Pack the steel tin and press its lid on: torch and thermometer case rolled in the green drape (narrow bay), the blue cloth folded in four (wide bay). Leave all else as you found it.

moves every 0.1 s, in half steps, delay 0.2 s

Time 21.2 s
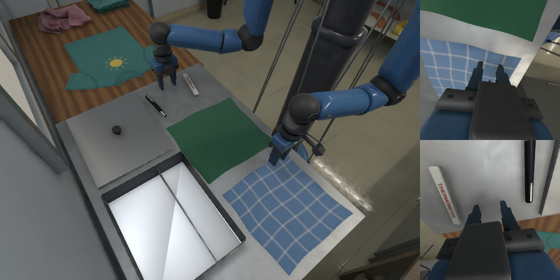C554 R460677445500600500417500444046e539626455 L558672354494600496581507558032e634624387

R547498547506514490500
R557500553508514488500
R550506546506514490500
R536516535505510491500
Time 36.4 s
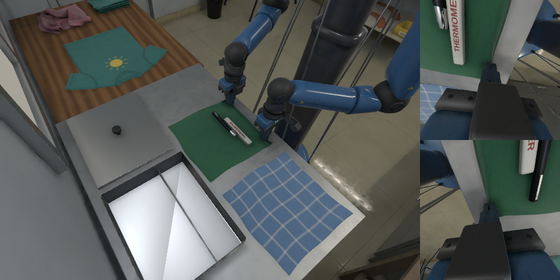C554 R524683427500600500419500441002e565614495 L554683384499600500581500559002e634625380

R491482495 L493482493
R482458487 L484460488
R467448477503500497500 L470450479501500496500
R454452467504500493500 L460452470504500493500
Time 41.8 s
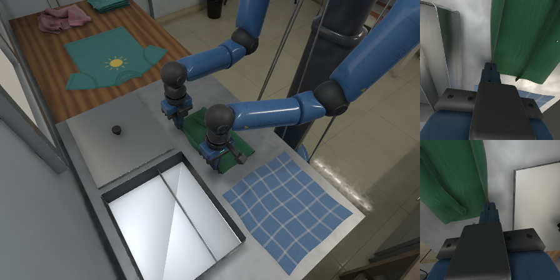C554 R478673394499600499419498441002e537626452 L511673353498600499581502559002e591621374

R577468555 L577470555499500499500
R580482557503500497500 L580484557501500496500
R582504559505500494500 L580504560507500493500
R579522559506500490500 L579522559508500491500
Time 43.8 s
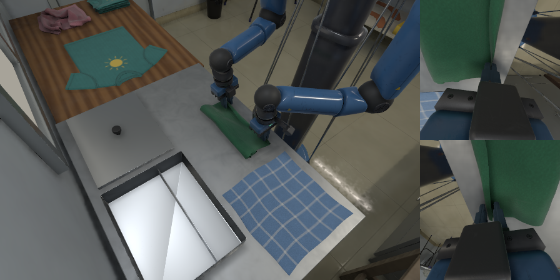C554 R521682426517598512421520442033e562620481 L553682384517598512579479557009e623626381

L500500500500500500540
L500504500500500500532
hold
R500508500501500499500 L499508499
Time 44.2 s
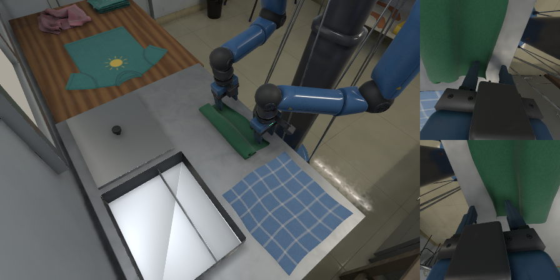C554 R522681426516598512421520442073e562620481 L554681384516598512579480557061e624626381

R500506500500500500500 L499506499
R501498501496500504500 L500496500496500504500
R500486500491500513500 L500486500490500515500
R497472492486500519500 L490472499484500521500
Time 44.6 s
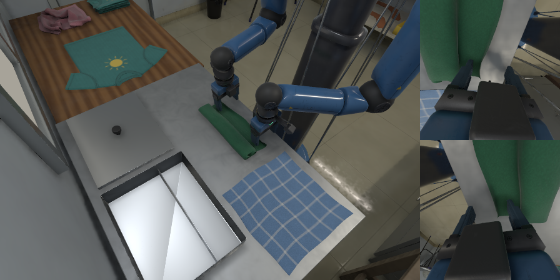C554 R522681426515598510420518442074e563619483 L553681384515598511580481558074e625626381

R490468478483500522500 L476466494484500521500
R469478451490500515500 L439478484491500513500
R450494427 L409496473
R447512424 L406512470500500500500
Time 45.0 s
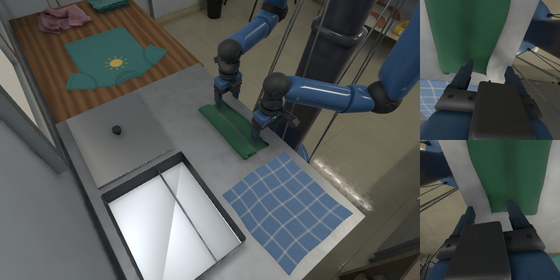C554 R520676422501600500419501441074e562618487 L549675383501600500581499559074e626626381

R456526438 L425524476
R479534466 L460534488
R498534490 L491534498
R504520504 L504520501
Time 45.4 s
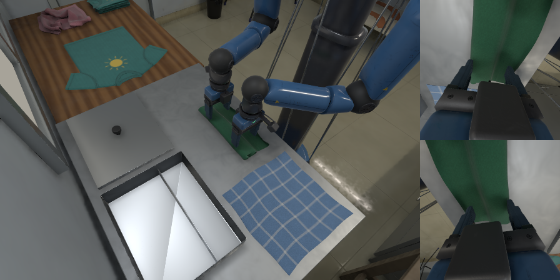C554 R509679407501600500419501441074e553623474 L531679377501600500581499559074e610626380

R503506503 L503506503
hold
hold
hold
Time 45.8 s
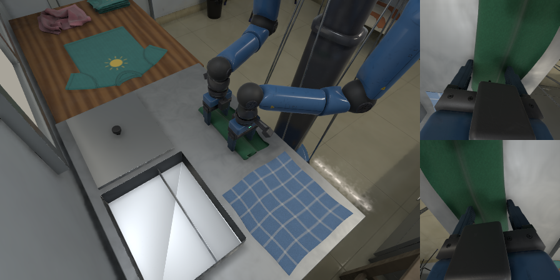C554 R510683407500600500419500441074e553623474 L531683378500600500581500559074e611626381

hold
R501498501500500500460 L507500504500500500460
R500500500500500500460 L510500506500500500460
R499500499500500500460 L509500508500500500460
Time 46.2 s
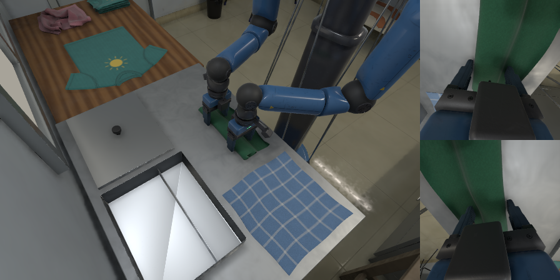C554 R510683407500600500419500441074e553623474 L531683378500600500581500559074e611626380

R497500497500500500460 L509500508
R497500497500500500490 L510500506500500500460
R499500499500500500490 L509500505500500500490
R499498501500500500490 L507500504500500500490
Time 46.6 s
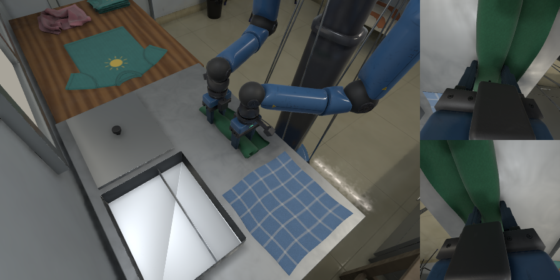C554 R509683407500600500419500441030e553623473 L533683379500600500581500559042e613626381

R499498501499500501490 L503500503500500500490
R500500500499500501490 L500500500500500500490
R500502500500500500490 L499498499500500500490
R500500500500500500490 L500500500500500500490
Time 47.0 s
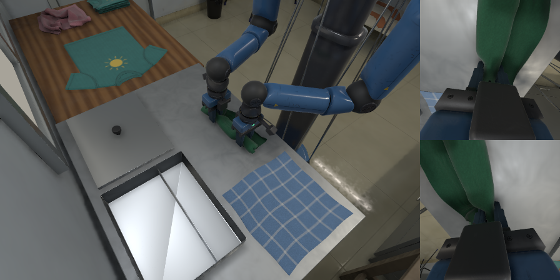C554 R509683407500600500419500441019e553623474 L534683380500600500581500559024e614626381

R500500500500500500490 L500500500500500500490
L500500500500500500490
hold
hold
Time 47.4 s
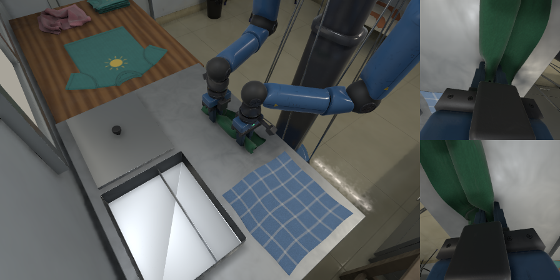C554 R509683407500600500419500441019e553623474 L534683380500600500581500559024e614626381

hold
hold
hold
R499474499499500501500 L499474499499500501500
R497448495497500503500 L496446496497500503500
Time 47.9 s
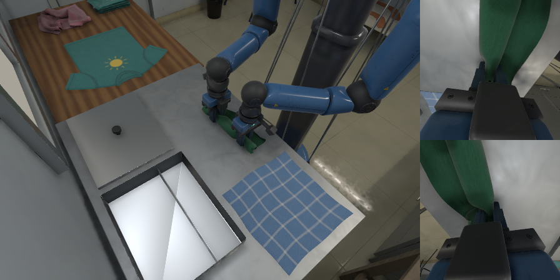C554 R509683407500600500419500441018e553623474 L534683380500600500581500559023e614626381

R492432482496500504500 L493430483496500504500
R487426467495500506500 L487426467496500507500
R478430440496500507500 L479430442495500509500
R472438420495500509500 L472440420493500507500
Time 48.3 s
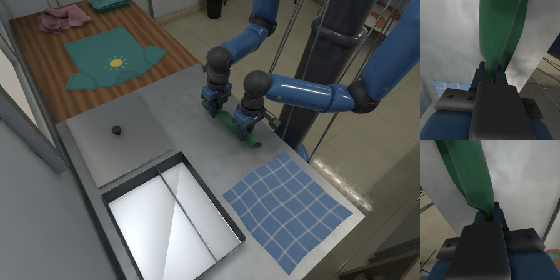C554 R507669403496600497419495441018e551624471 L532669376496600497581505559023e613626381

R469444411493500507500 L470444410493500507500
R467446410493500507500 L469444408492500509500
R469446408494500510500 L467446410492500509500
R469446408492500509500 L467448410492500509500
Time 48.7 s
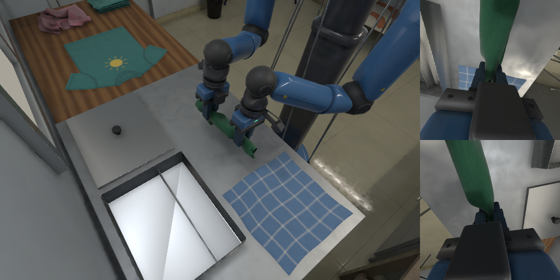C554 R501656384490599493420488442018e541626455 L526656357489599493580513558023e606625378

R464454407492502509500 L464456407492500509500
R460466406492502509500 L461466405492500509500
R454480404492500509500 L454480404493502507500
R451490404493500507500 L450490403493502507500
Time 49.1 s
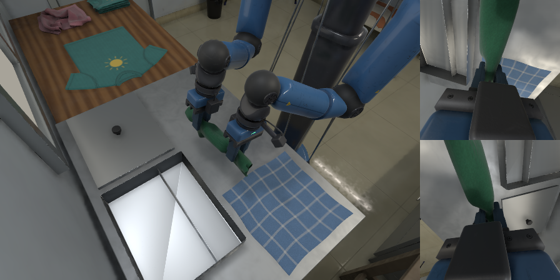C554 R493646364483598488420479443018e533623436 L518646337483598487579521558023e596622371

R451496404493500507500 L449496404492500509500
R450500405492500509500 L447500406494500510500
R449502407492500509500 L447502406495500509500
R452502412493502507500 L449502410493500507500
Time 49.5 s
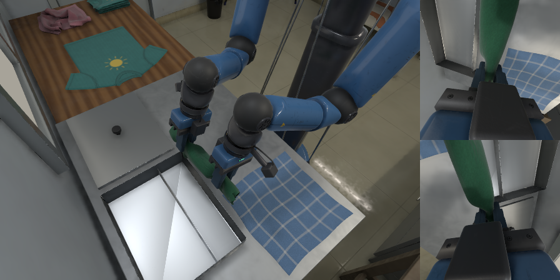C554 R482645342477596483422472444018e526617420 L507645315477596483578528556023e586617362

R462502429495502506500 L459500426493500507500
R473502449496500504500 L471500448
R487500475 L484500475497500503500
L496498496
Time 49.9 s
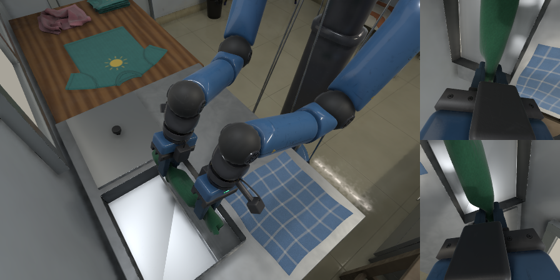C554 R473646326473594480423467446018e520610408 L498646298473594480577533554024e578611353

hold
hold
hold
hold
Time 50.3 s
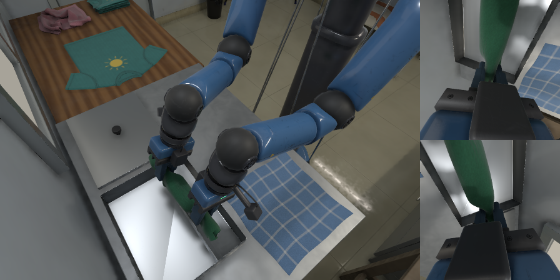C554 R473646325473594480423466446018e520610408 L498646298472594479577534554023e578611353

R501502499
hold
hold
hold
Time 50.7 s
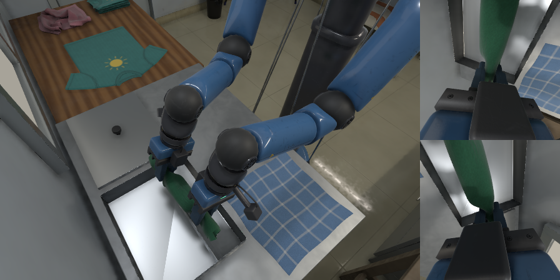C554 R473646325473594480423466446018e520610408 L497646298473594480577534554023e578611353

hold
hold
R500526500503500497500 L499526499503498497500
R499554499505500494500 L497554497505498494500
R499572499505500491500 L497570497507500493500
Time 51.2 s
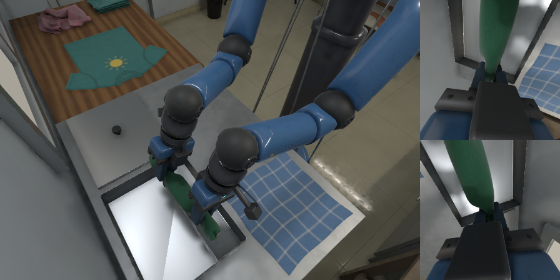C554 R473647325473594480423466446018e520609408 L497646298473594480577534554023e577611353

R501578501508500488500 L499576499508500491500
R516570512509498487500 L515568510511498488500
R533556523510498485500 L533554523510498485500
R544542531512500484500 L543540533510498485500
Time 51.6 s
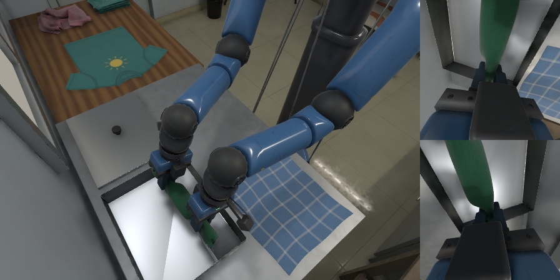C554 R473662325480597485421475445018e519608406 L497662298480597486579525555023e576609351

R546534533510500485500 L544532531512498484500
R533538523508498488500 L530538521510500485500
R515546510 L513546509509500487500
R504548501503500497500 L503546503509498490500
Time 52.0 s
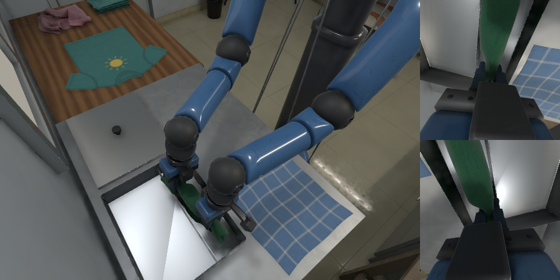C554 R482672331490599493419488443018e520610408 L506672304492599494581510557023e577610352

R501542499 L500540500508498491500
R500522500 L499522499
hold
R503502503
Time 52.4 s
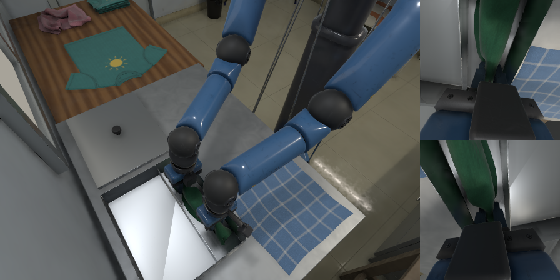C554 R483681332493600495418491443018e519609407 L507681305500600500582500558023e572606349

R501502501501498499500
hold
hold
hold
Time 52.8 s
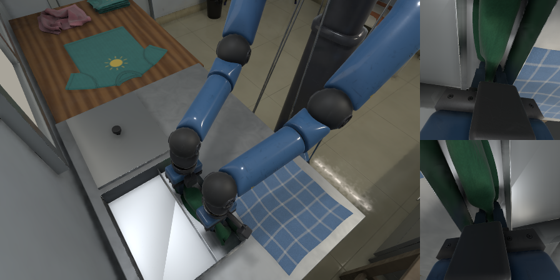C554 R483681332493600495419491443018e519608407 L507681305499600500582500558023e572606349

hold
R503500503500500500514 L497498497500500500510
R503492503 L493492496500500500509
R503470503501498499500 L493468496499498501500
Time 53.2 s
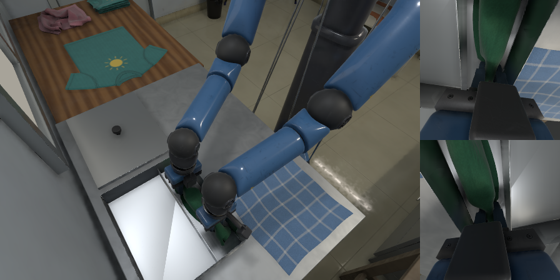C554 R483681332493600495418491443018e519609407 L507681305500600500582500557023e572606349

R503446503503496497500 L496442496497496503500
R501424501504496496500 L501424499497496503500
R507416498504498496500 L510420498497498503500
R529436491504500496500 L536438484
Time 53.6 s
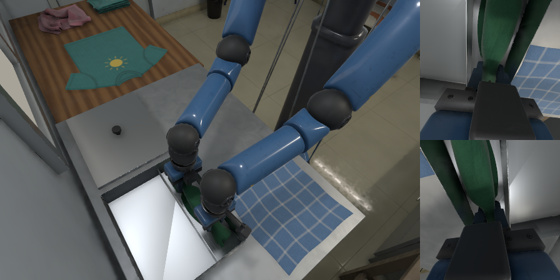C554 R483673333495600496419493442032e519609407 L506673304499600499581502558032e573607350

R554464487504500496500 L569466467
R570486481 L588488455501498499500
R578500481501500499500 L595500453
R579502479 L598504453501500499500
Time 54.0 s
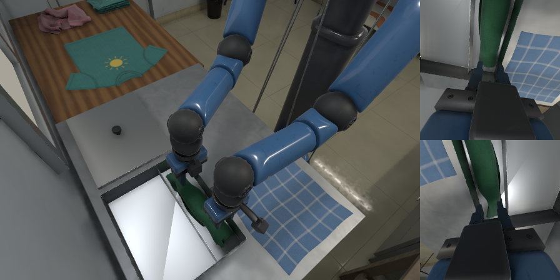C554 R491661330498600498419497442032e523608405 L516661299497600498581503558032e582612350

R578502481500500497500 L595502453501500496500
R577502482501500496500 L595502453
R574508483 L591508455
R561534485 L573534463501500499500
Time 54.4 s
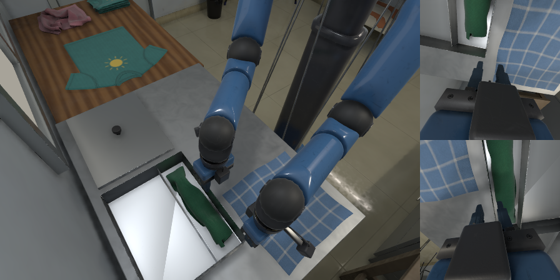C554 R509662326499600499419499442032e529609404 L537662288499600499581501559032e592615348

R545562489501500499500 L552562474
R522574496 L528574487
R507572498 L507574495
R499560501 L500560500499500499500
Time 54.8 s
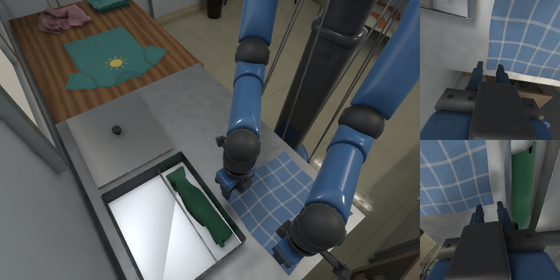C554 R521671323500600500419500442032e533608402 L552671281499600500581500559032e597617348

R497544500 L499544501
R500524500 L499524501
hold
hold
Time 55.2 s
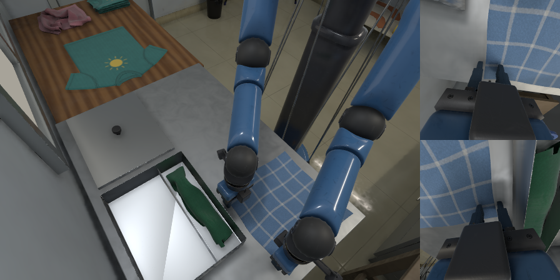C554 R521683323500600500419500442032e533606400 L552683281500600500581500559032e596616347

hold
R502506504500500500468 L503504503500500500468
R506506505 L507504504
R507506507 L509504505
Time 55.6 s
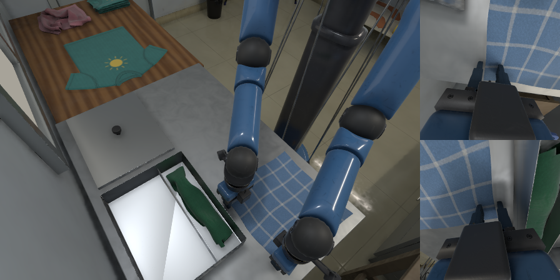C554 R521683323500600500419500442032e533606400 L552683281500600500581500559032e597617347

R507506507 L509504508
R507506507 L507504507
R506506505 L507504504
R503506505
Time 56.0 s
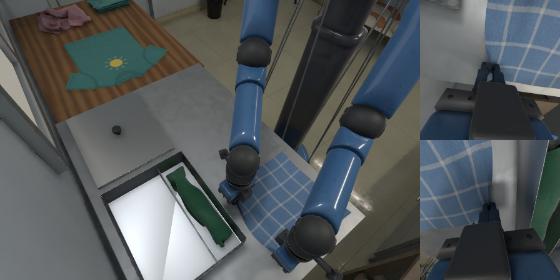C554 R523683324500600500419500442002e534608401 L554683283500600500581500559003e598618349

hold
hold
R512484511497500500500 L512484508
R524462518493500499500 L524460518499500501500
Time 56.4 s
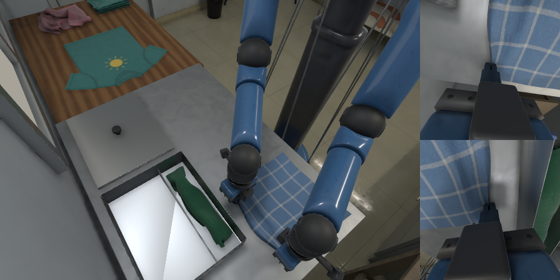C554 R523683325500600500419500442002e534608402 L554683283500600499581501559003e598618349

R536442526489500498500 L537440527496500504500
R546434538489500498500 L549434538498500506500
R560440547489500498500 L560442547499500504500
R567454551491500498500 L567456551497500503500
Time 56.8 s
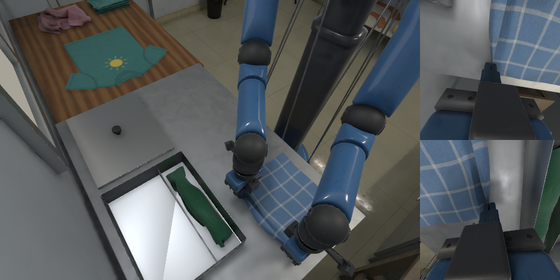C554 R529674329501600493419497442002e537616414 L560674287497600498581503559003e605622358

R571470552494500498500 L573470554500500500500
R573482554497500495500 L577484555
R576502556501498490500 L577502555505500494500
R576518556505498488500 L577518558506500490500
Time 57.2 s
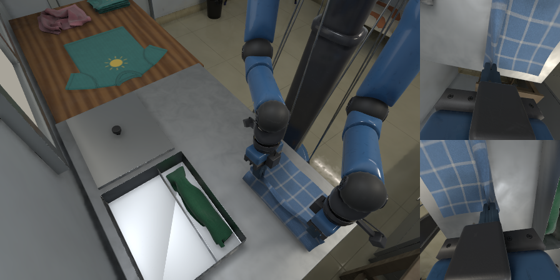C554 R544665340503599487419495442002e542622428 L575665298495600497581506559003e614625371

R571532555509498487500 L574532555509500487500
R567540551510498485500 L567540551510500485500
R555546540512498484500 L555546540512500484500
R543548530512496484500 L544548531513500482500
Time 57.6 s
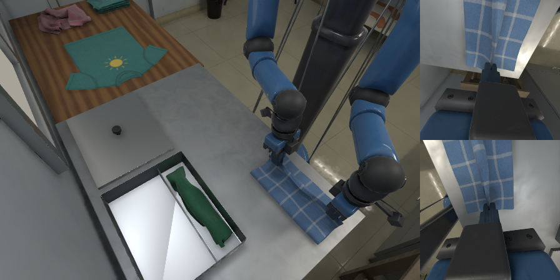C554 R560670352512599491419504441002e544624437 L592670311503600503581496559003e620626383

R531542522510496485500 L533544523512500484500
R522536517509498487500 L522536517509500487500
R512520511 L513520509504500493500
hold
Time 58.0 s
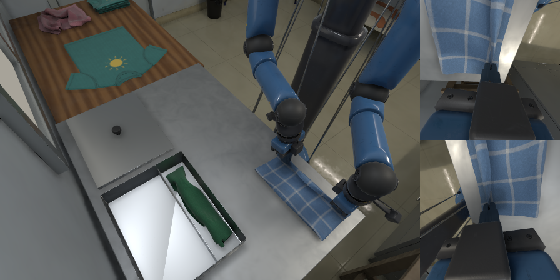C554 R569680359523597500422518440002e544624438 L601680317514598511579482558003e621626385

hold
hold
R500500500
hold
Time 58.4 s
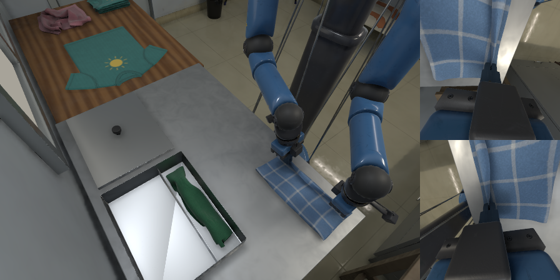C554 R570681359525597501422520440002e544624438 L602681318516598512579480558003e621626385

R500500500500500500520 L500500500500500500533
hold
hold
hold
hold
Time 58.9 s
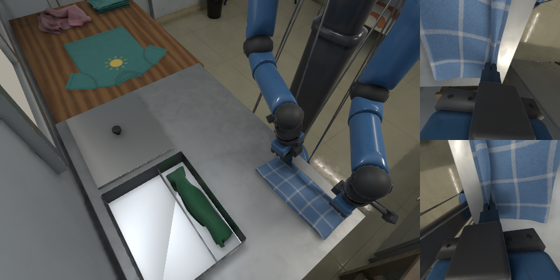C554 R570681359525597501422520440005e544624438 L602681318516598512579480558003e621626386

hold
hold
hold
R497486500 L500486500
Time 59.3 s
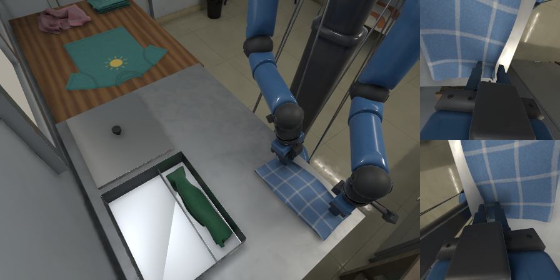C554 R570681359525597501422520440022e544624438 L602681318516598512579480558035e621626386

R495460503500502500500 L500464500500496500500
R470448503496514507500 L500460497497480500500
R431456506491528519500 L497476492496458499500
R401464509489538525500 L492492488494444500500
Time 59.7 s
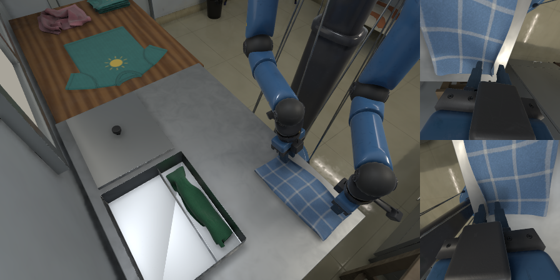C554 R567674360523597498419518444022e543624440 L602676318515598512575480563036e621626385

R392466511489542525500 L489500485493440502500
R390470515489542522500 L489502485493438502500
R392474522487540521500 L492502485494438500500
R396480533487540515500 L490502484494438500500
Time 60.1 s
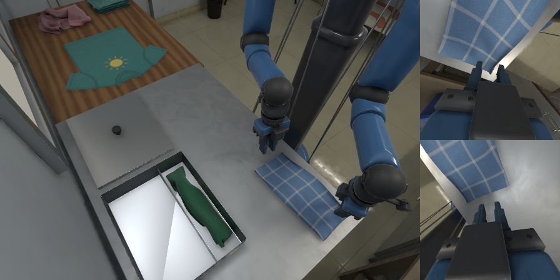C554 R545667362503599486405499470022e541626449 L600675315509599513540484590036e620626382

R399486545486536509500 L490502484493438502500
R403490553486534507500 L492502485493438502500
R409494558486532504500 L492500485493440502500
R412496561486530501500 L490500484493440502500
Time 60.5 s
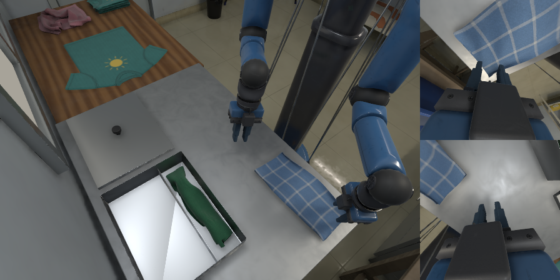C554 R522663372491597477401490498022e542626461 L598676311502599511494489599036e619626381

R410498562487528499500 L492502482494438500500
R410498562487528499500 L493508483494442500500
R410498562487530499500 L493520486494452500500
R410498562486530501500 L495532490496468502500
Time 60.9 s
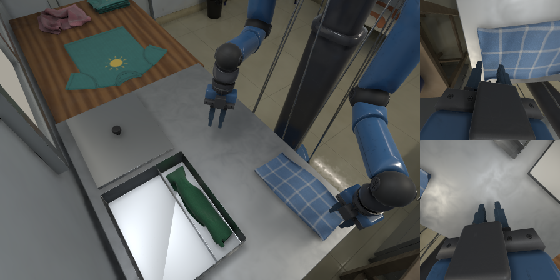C554 R503662385486594470402492521022e550624471 L596676307498600506451493587036e619626380

R410498562486530501500 L498538496499486501500
R412498564487530499500 L500530500500496500500
R410498562487528499500
R420498555487524499500 L500506500
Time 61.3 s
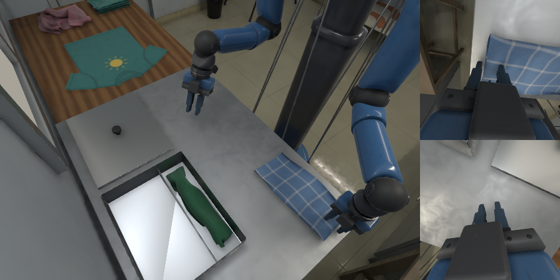C554 R484662399479591464410496543022e558623468 L596683306496600504438494578035e619626380

R439498539490520499500
R462500525494514500500
hold
R496498502
